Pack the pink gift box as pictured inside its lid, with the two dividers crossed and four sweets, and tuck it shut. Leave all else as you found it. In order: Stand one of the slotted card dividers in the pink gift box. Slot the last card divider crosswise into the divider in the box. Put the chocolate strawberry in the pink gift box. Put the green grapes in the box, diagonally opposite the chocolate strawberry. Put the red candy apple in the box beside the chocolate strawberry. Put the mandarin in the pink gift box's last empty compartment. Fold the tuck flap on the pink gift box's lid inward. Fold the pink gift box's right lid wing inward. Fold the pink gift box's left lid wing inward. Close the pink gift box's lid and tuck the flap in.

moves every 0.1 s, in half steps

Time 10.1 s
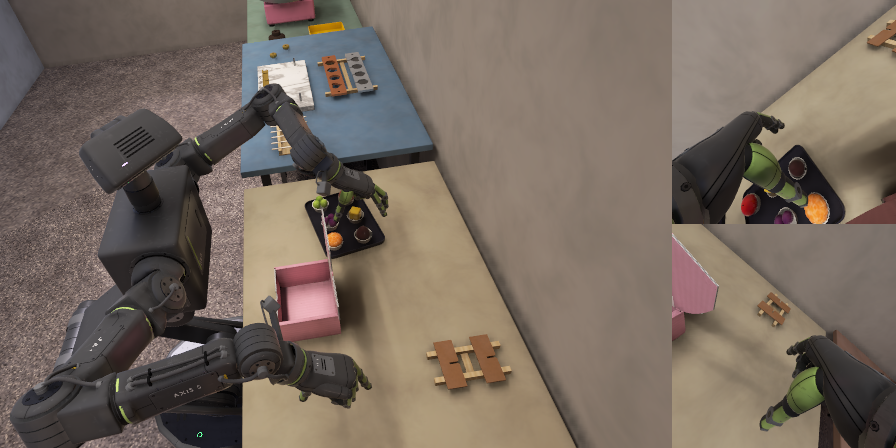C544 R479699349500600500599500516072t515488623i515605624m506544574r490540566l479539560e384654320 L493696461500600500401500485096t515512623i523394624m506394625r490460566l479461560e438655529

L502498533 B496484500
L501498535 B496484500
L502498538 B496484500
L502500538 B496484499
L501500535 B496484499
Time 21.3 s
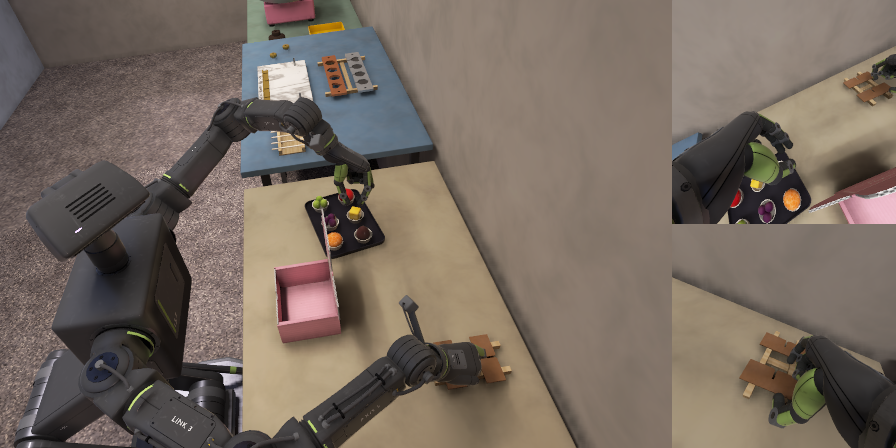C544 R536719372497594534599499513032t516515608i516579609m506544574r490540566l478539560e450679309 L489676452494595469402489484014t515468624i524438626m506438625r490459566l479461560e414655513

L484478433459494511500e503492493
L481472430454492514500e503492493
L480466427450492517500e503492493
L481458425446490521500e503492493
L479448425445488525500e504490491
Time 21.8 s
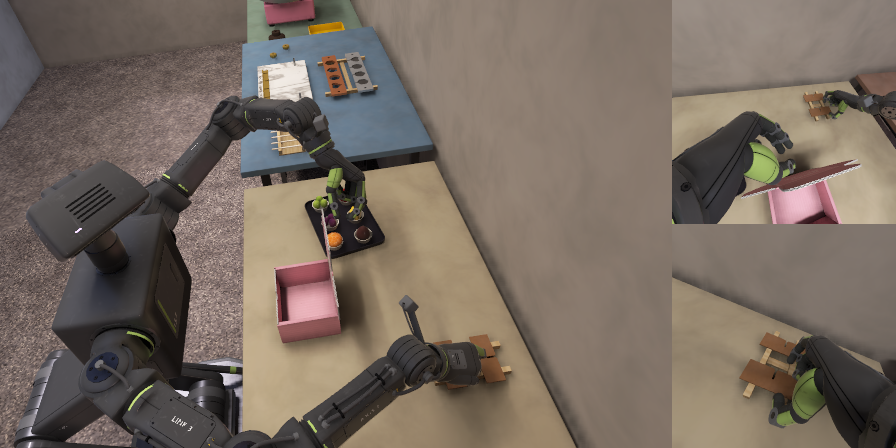C544 R536719372497594534599499513032t516515608i516579609m506544574r490540566l478539560e450679309 L484666430485569429407465486014t515468624i524438626m506438625r490459566l479461560e415652511

L476440426440486530500e504490491
L475432427438486535500e504490491
L478424431436486541500e504490489
L482416439434484545500e503488488
L487410447434482551500e503488488
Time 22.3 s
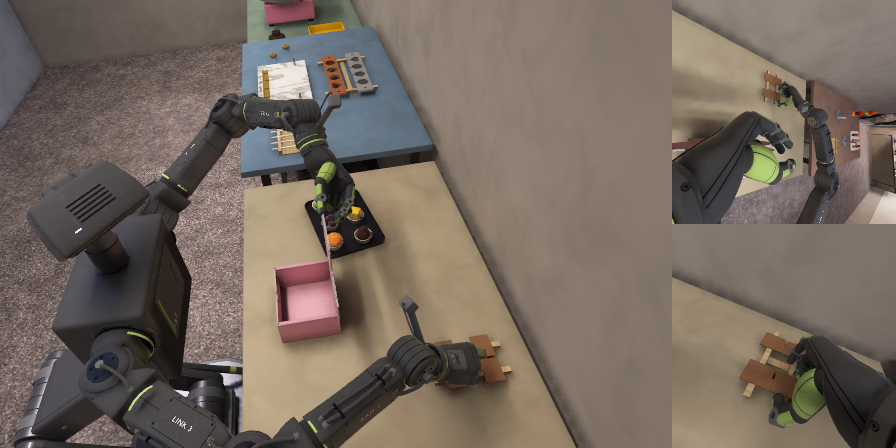C544 R536719372497594534599499513032t516515608i516579609m506544574r490540566l478539560e450679309 L479644410483510402429430505015t515468624i524438626m506438625r490459566l479461560e416649508

L490406455434482557500e503488488
L497404464434484562500e503488488
L504402474432484567500e503488488
L511406483432486572500e503488486
L518410492431488574500e502486486
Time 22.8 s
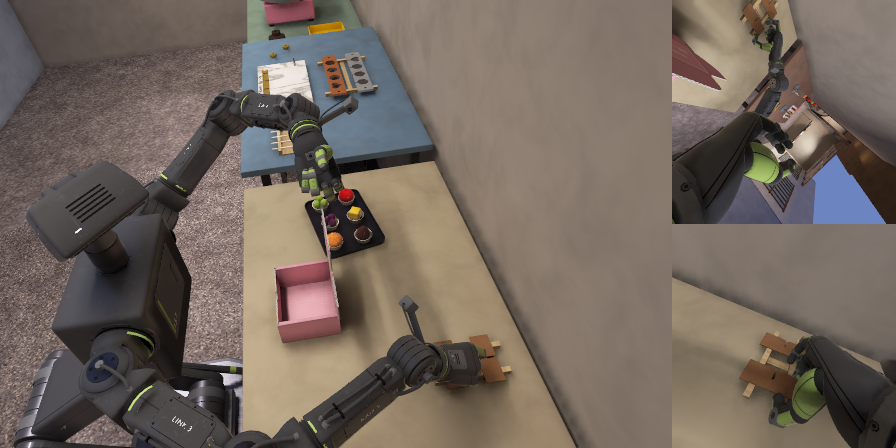C544 R536719372497594534599499513032t516515608i516579609m506544574r490540566l478539560e450679309 L482616402513448416477416549015t515468624i524438626m506438625r490459566l479461560e416645504

L522418498433490576500e502486486
L527426502435492581500e502484486
L529436508434494583500e500484485
L530448510436494584500e500484485
L532464511438496585500e498484484
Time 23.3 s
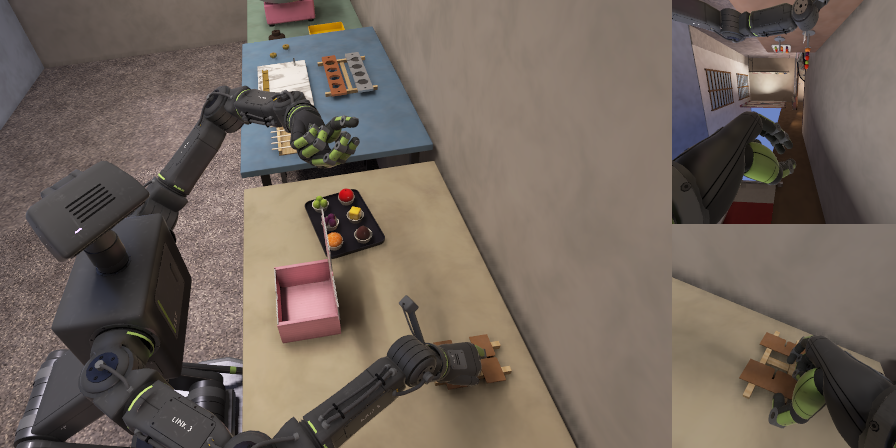C544 R536719372497594534599499513032t516515608i516579609m506544574r490540566l478539560e450679309 L493598405567440456524461589015t515468624i524438626m506438625r490459566l479461560e415639500

L534474512438496583500e499482482
L536490512440494584500e499482482
L538500518440490586500
L545514522439486587500
L550528531441482588500
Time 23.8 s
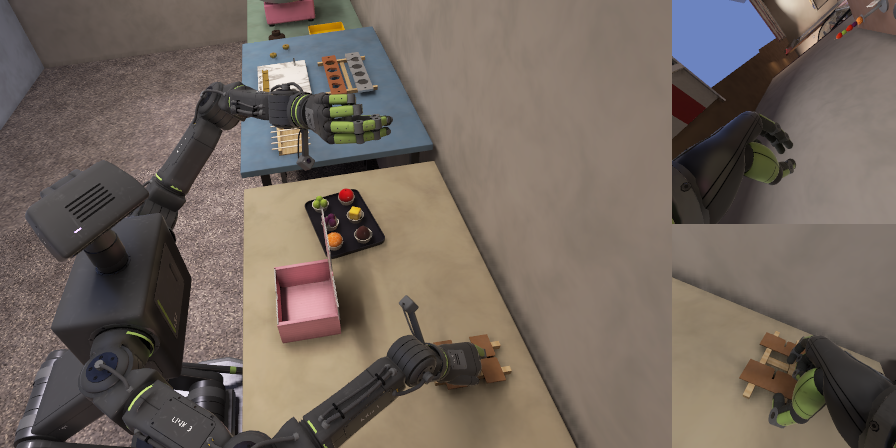C544 R536719372497594534599499513032t516515608i516579609m506544574r490540566l478539560e450679309 L506601410599496485516536592015t515468624i524438626m506438625r490459566l479461560e415634495

L554544541440474590500
L553556551440466590500
L548568558443462589500e514496471
L536570560448460585500e508490469
L518568557453458578500e508492469
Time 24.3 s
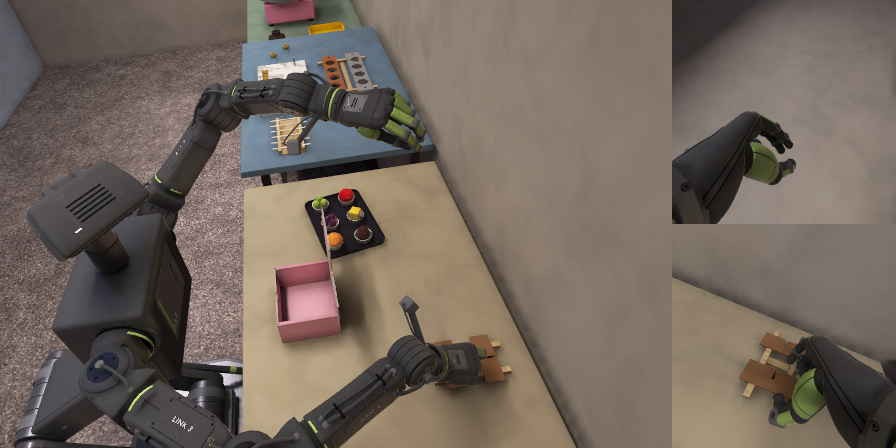C544 R536719372497594534599499513032t516515608i516579609m506544574r490540566l478539560e450679309 L518621425573569497444561556015t515468624i524438626m506438625r490459566l479461560e416631487

L503566551457460573500e512496470
L491560544462462569500e512498470
L480552533465464566500e512498470
L471546525466468562500e514498471
L463538517470472559500e513500473
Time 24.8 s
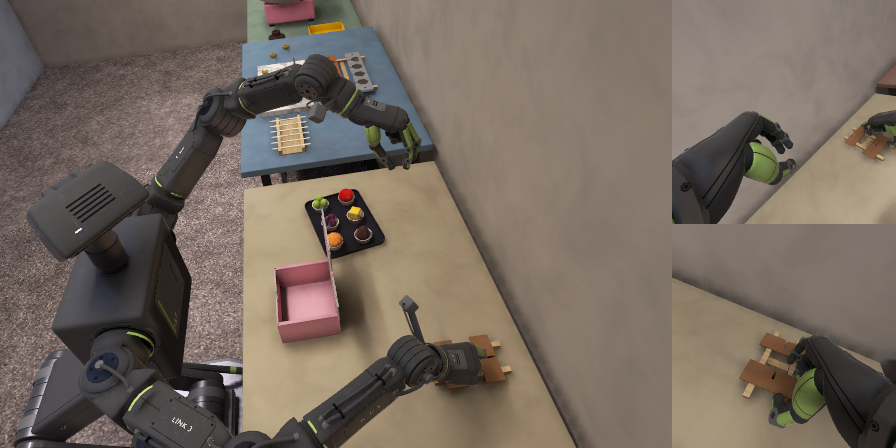C544 R536719372497594534599499513032t516515608i516579609m506544574r490540566l478539560e450679309 L512638433521596483404523513015t515468624i524438626m506438625r490459566l479461560e419630480

L458528509474476554500e511500472
L454518503475478550500e510500474
L451512499477480547500e510502476
L451506498480484544500e510504476
L452500496482488540500e510504476
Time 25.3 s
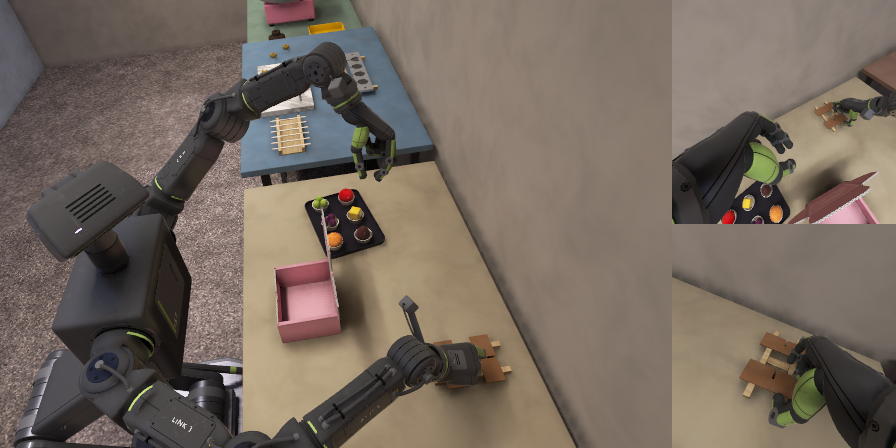C544 R536719372497594534599499513032t516515608i516579609m506544574r490540566l478539560e450679309 L499642432482591463402479495015t515468624i524438626m506438625r490459566l479461560e421630475

L455496495483490536500e508502480
L458494496487492532500
L463490496489494528500
L465490497490494524500
L469492496492496520500
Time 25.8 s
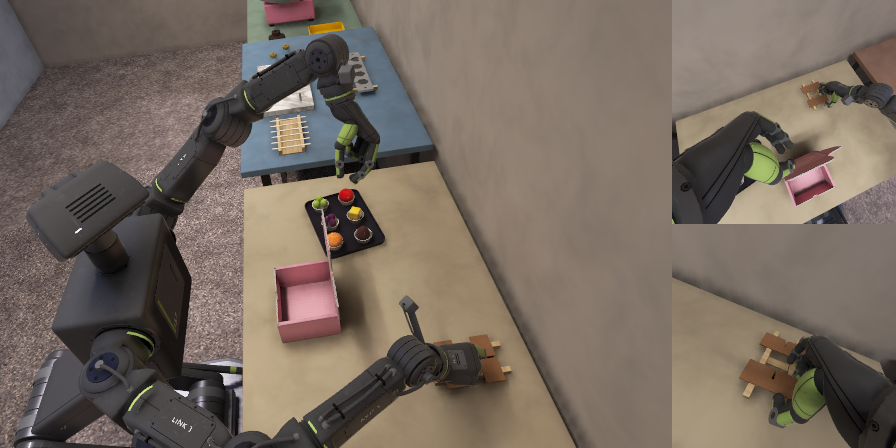C544 R536719372497594534599499513032t516515608i516579609m506544574r490540566l478539560e450679309 L488640430462578451412452492015t515468624i524438626m506438625r490459566l479461560e423631471

L472492500493498517500
L477492499495498513500
L483494500496498509500
L489496500497500507500
L493498501
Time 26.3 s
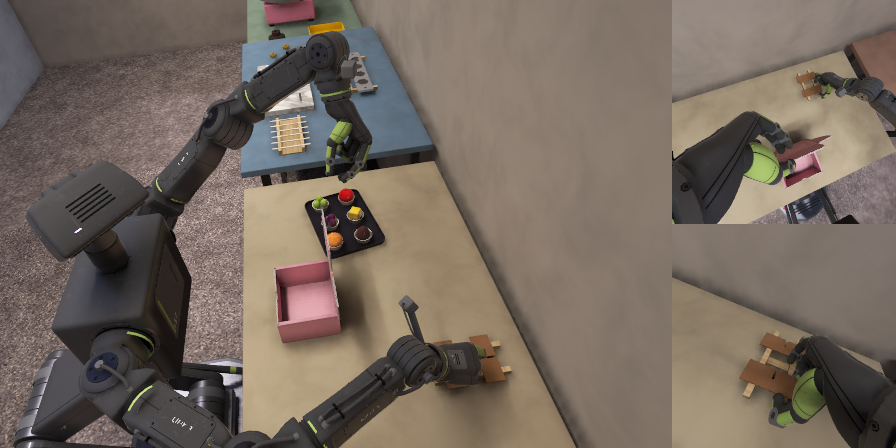C544 R536719372497594534599499513032t516515608i516579609m506544574r490540566l478539560e450679309 L484638429455572448418443493015t515468624i524438626m506438625r490459566l479461560e424631469

Le499496493
hold
hold
hold
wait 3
L496500505
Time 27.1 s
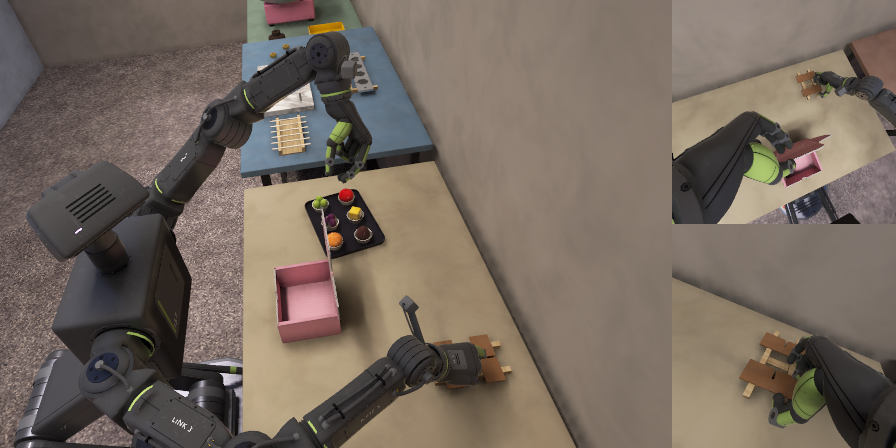C544 R536719372497594534599499513032t516515608i516579609m506544574r490540566l478539560e450679309 L484638429455572448418443493015t515468624i524438626m506438625r490459566l479461560e423631469

hold
L497498503
hold
hold
R499508502
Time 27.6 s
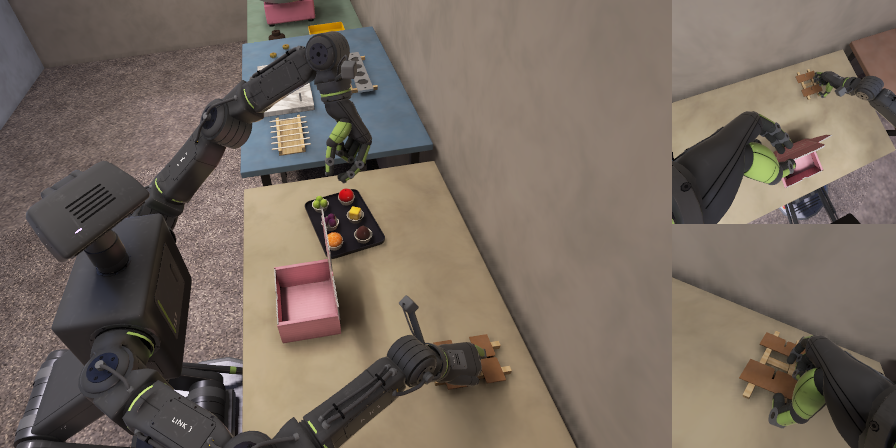C544 R536719372497594534599499513032t516515608i516579609m506544574r490540566l478539560e450679309 L484638430455572448418443493015t515468624i524438626m506438625r490459566l479461560e423631469

R503522503
R503534503e504508506
R501536503
R499526502
R499514502
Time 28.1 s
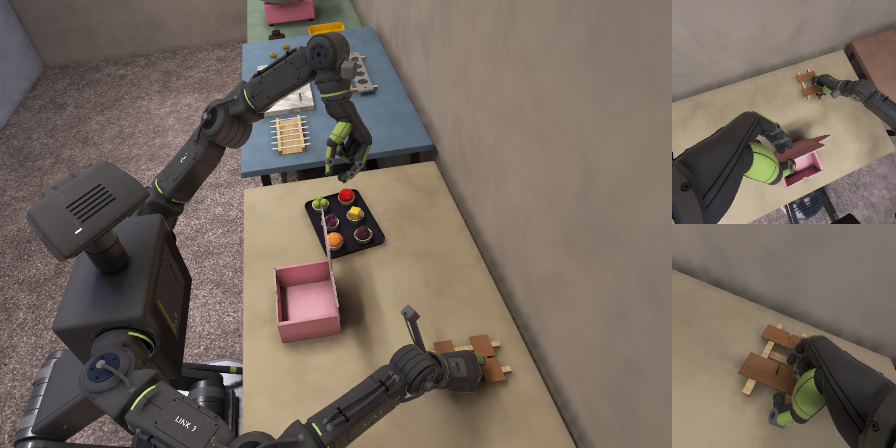C544 R537727373497594534599499513032t516515608i516579609m506544574r490540566l478539560e451682310 L484638430455572448418443493015t515468624i524438626m506438625r490459566l479461560e423631469

R497504501
R497500501
hold
hold
R497496501499498497500t501504498i501496498
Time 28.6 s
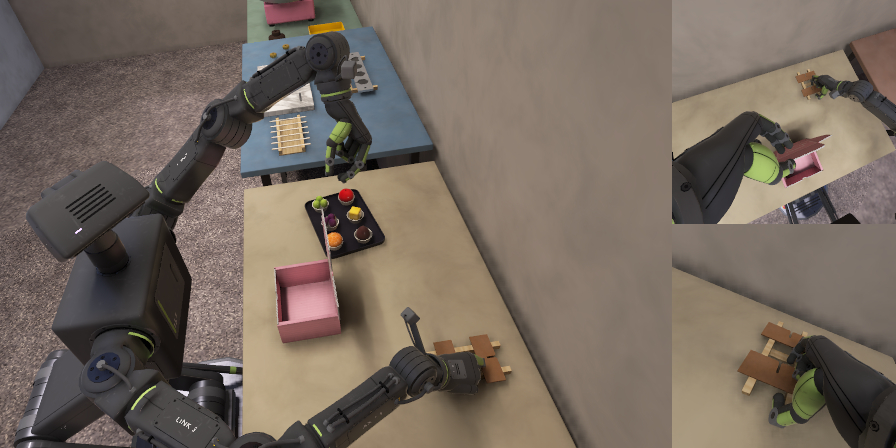C544 R537728373497594534599499513032t516515608i516579609m506544574r490540566l478539560e451682310 L484638430455572448418443493015t515468624i524438626m506438625r490459566l479461560e423631469

Rt501509499i501494500
R497496501500498500500t500502500i500498500m500500499r500500499l501500499
Rt500503499i500495499m500500501r500500501l501500500
Rt501502499i501494499
Rt501503499m500500501r500500501
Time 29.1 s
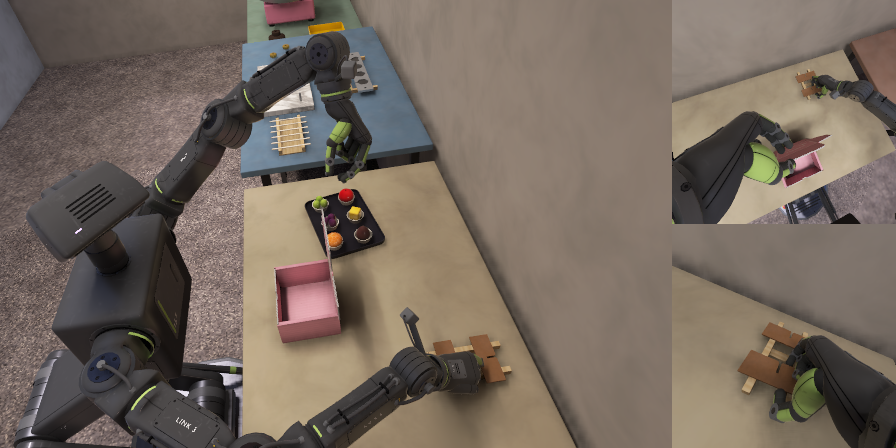C544 R537728373497594534599498514023t516520607i517572608m506544574r490540566l479539560e451682310 L484638430455572448418443493015t515468624i524438626m506438625r490459566l479461560e423631469

Rt500500499i500499499r500500499
Rt499502499i500498498m500500497r500500497l500500498
R499496502l500500497
Rt500503499i500496499m500500497r500500497
R497494501m500500497r500500497l500500497 L496500500
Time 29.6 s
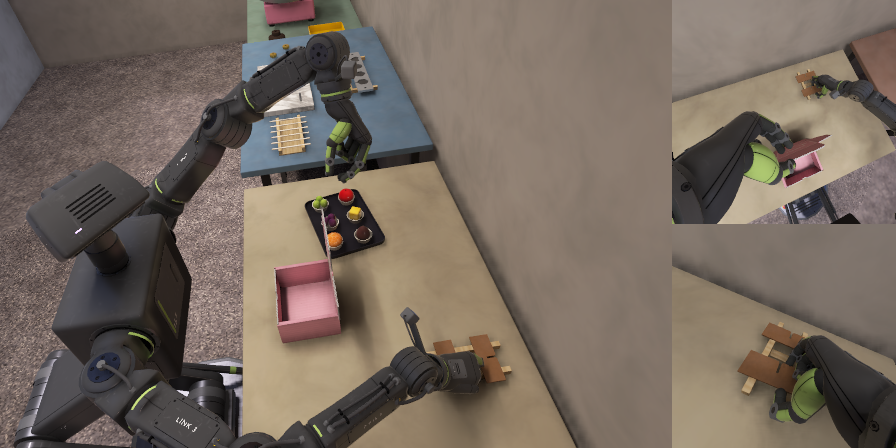C544 R537728373497594534599498514022t516521606i517572607m506544572r490540564l479539557e451682310 L484638430455572448418443493015t515468624i524438626m506438625r490459566l479461560e423631469

R497486501m500500497r500500497 L497506490
R495472502499500497500m500500497l500501498 L501514477
R485454500499496493500t500502500m500500497r500501498 L505526455
R471440497497492486500 L508538437
R454436492495490476500 L508546426
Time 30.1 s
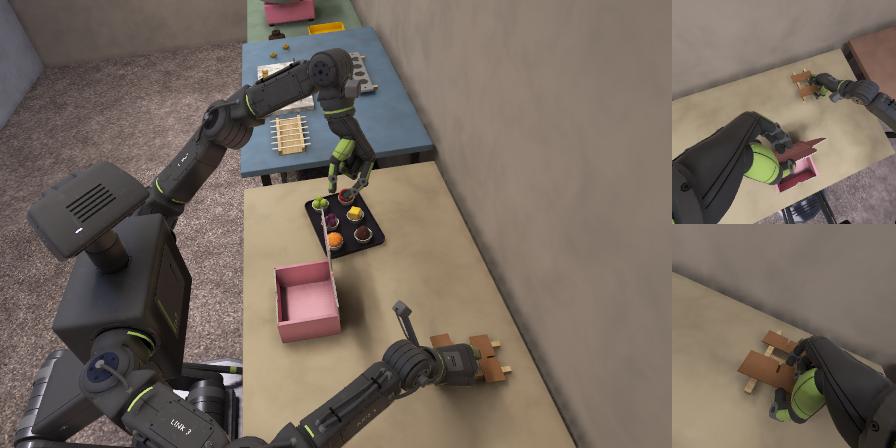C544 R534719372501594533598493517022t517521607i517572608m506544567r490541560l478540554e448679306 L485644420454572448418443493015t515468624i524438626m506438625r490459566l479461560e424632469

R441442491495486470500 L508548421e524524484
R434448493494484467500 L510546422e528526474
R431450494494482467500 L512548423
R431446496494482467500 L512548423
R429442495493482469500 L509546424e527534455
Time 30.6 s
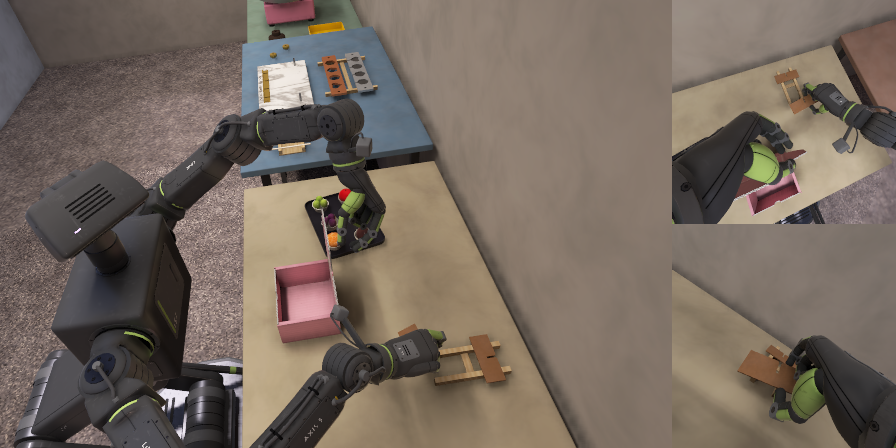C544 R518704370526592529588465532022t517521607i517572608m506544567r490541560l478540554e434677290 L488658398454572448418443493015t515468624i524438626m506438625r490459566l479461560e430638461

R429434495493482469500 L508540432e526538457
R427428494494482467500 L508534447
R427422494494484467500 L505520467
R427420494493484469500 L499508487
R429422493493484469500 L496500499
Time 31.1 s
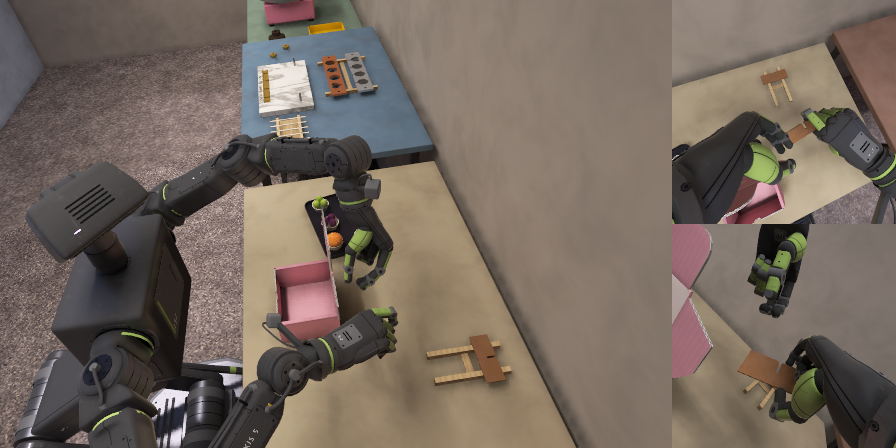C544 R499684367549582529567443547022t517521607i517572608m506544567r490541560l478540554e420677280 L490666385454572448418443493015t515468624i524438626m506438625r490459566l479461560e434644453

R436430493492484471500
R447444494495486476500 L499498502
R459458494497490481500
R475474497498494488500
R487486501
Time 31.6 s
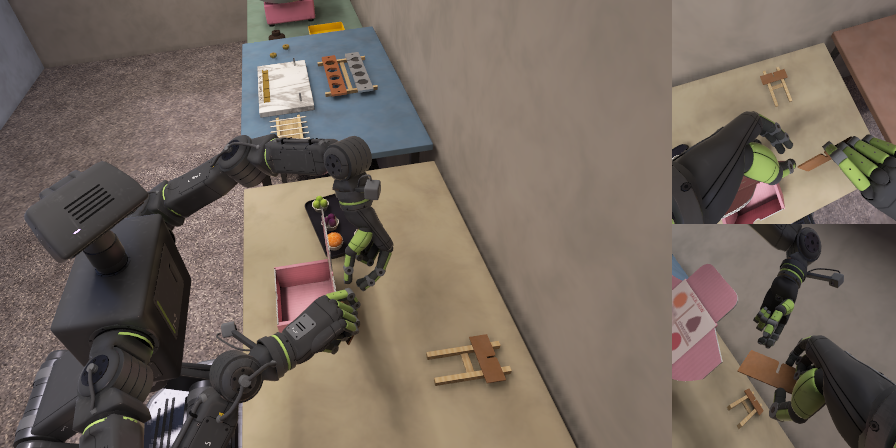C544 R487671365562572531549433556022t517521607i517572608m506544567r490541560l478540554e410678275 L490666385455572448418443493015t515468624i524438626m506438625r490459566l479461560e434644452

hold
R497498503500498500500
hold
hold
hold
hold
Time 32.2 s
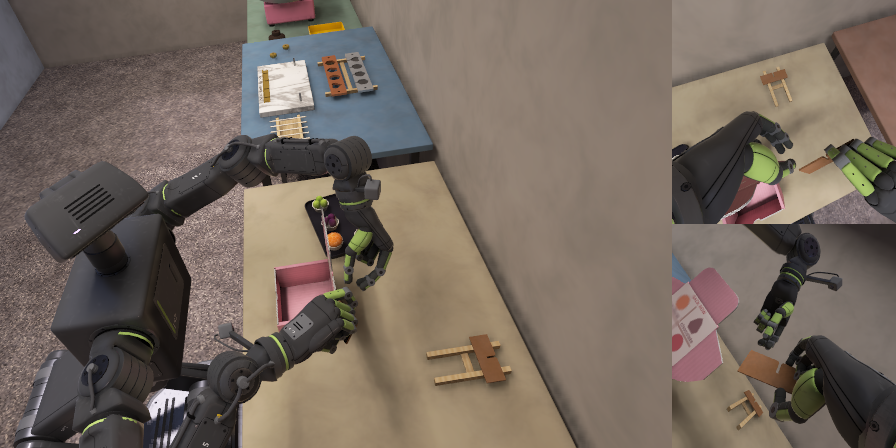C544 R486670365562572532548433557022t517521607i517572608m506544567r490541560l478540554e409678275 L491666385455572448418443493015t515468624i524438626m506438625r490459566l479461560e434644452

hold
R499498504
hold
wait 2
L493498495
L489498485501500498500
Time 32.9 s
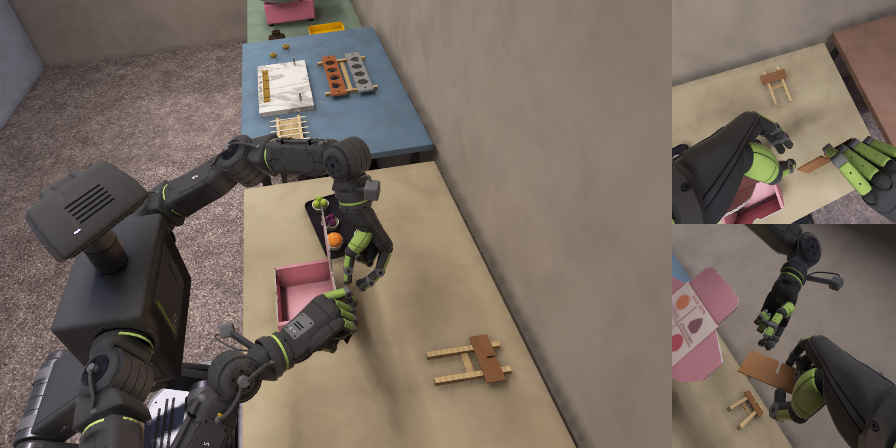C544 R486671366562572532548433557022t517521607i517572608m506544567r490541560l478540554e410678275 L490666384455572448418443493015t515468624i524438626m506438625r490459566l479461560e434644452

L483498472501502498500
L479500466499502497500
L477502465
L480506468498502499500
L482512475
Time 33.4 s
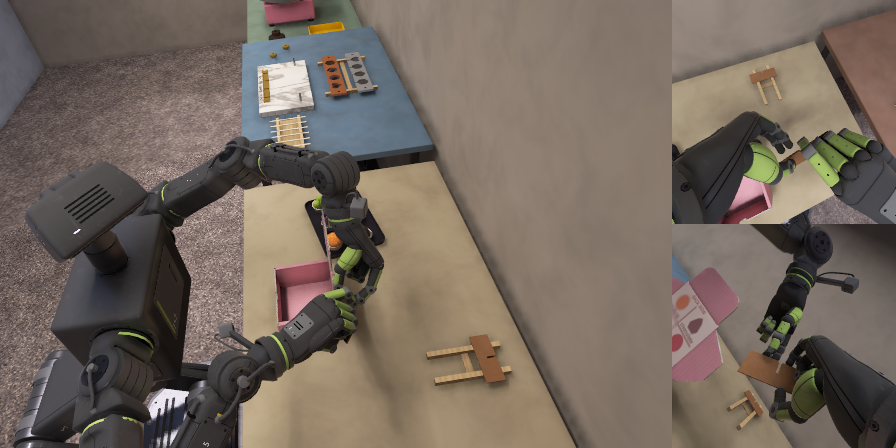C544 R486671366562572532548433557022t517521607i517572608m506544567r490541560l478540554e410678275 L485667375455573448417445495015t515468624i524438626m506438625r490459566l479461560e433643450

L483516482
L487514490
L490510494
hold
hold
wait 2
